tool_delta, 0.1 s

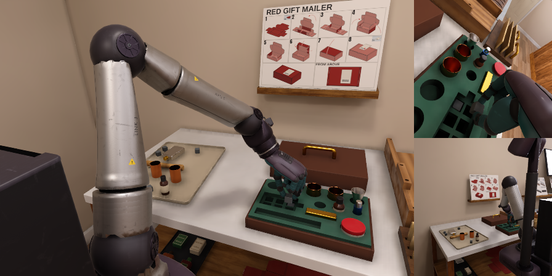R 198 441 619, 0 100 0, 90 0 -44, 7, tips 15 30 124, 16 60 125, 7 45 63, -11 43 56, -22 42 51. Base. Camera 521, -3 39 92, 100 7 0

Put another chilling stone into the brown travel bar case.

R500500503500500500493t501510497i502489497m500500500r500500500l500500500 B500500500
